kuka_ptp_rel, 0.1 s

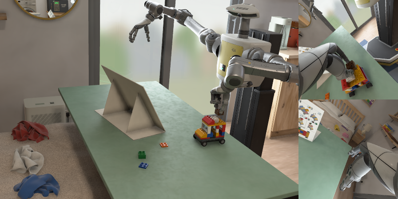R joints 62 105 -44 103 -82 68 -159, 510 -442 329, 0 0 -100, 100 0 0, 104, tips 9 -10 133, 25 112 135, 6 113 135, -11 113 131. L joints 19 93 -12 116 130 -77 -64, 426 410 155, 0 -1 -100, 5 100 -1, 13, tips 15 -31 134, 16 -72 135, 7 -48 67, -11 -46 60. Torso joints 640. Base. Camera 1351 1678 749, -38 -86 -34, -92 38 6

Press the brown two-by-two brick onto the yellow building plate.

L: PTP_REL {A1 -0.81, A2 0.17, A3 0.10, A4 0.15, A5 -0.01, A6 0.71, A7 -0.44}
L: GRIP(0.3)
